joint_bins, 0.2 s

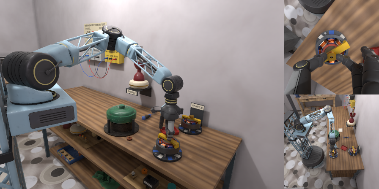R joints -32 73 -66 115 -97 -62 49, 623 -166 114, 0 -1 -100, 58 81 -1, 24, tips 0 -25 175, 30 98 176, 0 22 177, -30 103 174. Torso joints 633. Base. Camera 12 -741 583, 57 77 -29, 81 -59 3

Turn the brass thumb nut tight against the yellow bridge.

127 131 125 128 130 123 189 15 128 128 128 128 128 128 128 128 128 128 128 128 128 128 128 128
